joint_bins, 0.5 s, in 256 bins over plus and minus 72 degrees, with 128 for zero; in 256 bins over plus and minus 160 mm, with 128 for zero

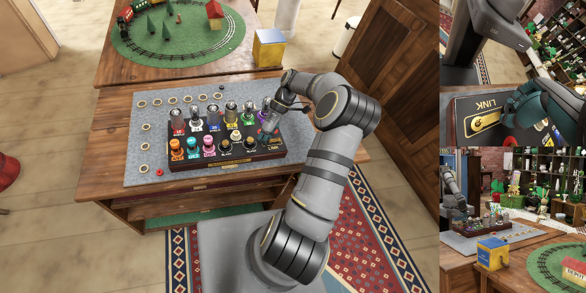R joints 38 51 27 79 1 85 -141, 436 -90 91, -4 -1 -100, -60 80 1, 19, tips 12 21 104, 17 52 105, 3 53 104. Torso joints 520. Base. Head -9 56. Camera 10 148 725, 55 -8 -83, -15 -99 0

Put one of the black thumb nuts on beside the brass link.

149 102 128 174 177 69 168 13 128 128 128 128 128 128 128 128 128 128 128 128 128 128 128
